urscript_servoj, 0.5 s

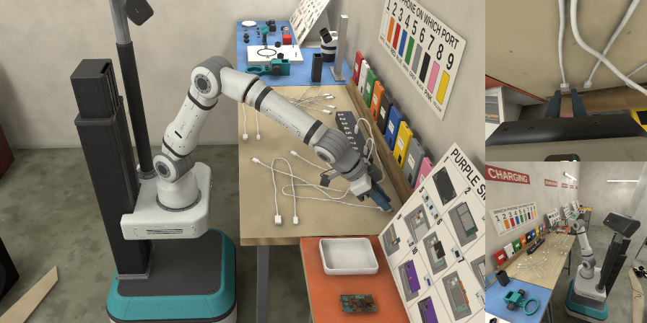R joints 34 23 88 30 30 138, 665 -345 25, 68 -17 -71, 23 97 -1, 19. Torso joints 208. Base. Camera 280 -1175 772, 1 81 -59, 100 -2 -1
servoj([0.5958, 0.3950, 1.5445, 0.5150, 0.5160, 2.4155])
rq_move(212)
set_torso([0.208])
set_base([0.000, 0.000, 0.0000])

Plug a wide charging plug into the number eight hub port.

servoj([0.5956, 0.4073, 1.5652, 0.5439, 0.4881, 2.3825])
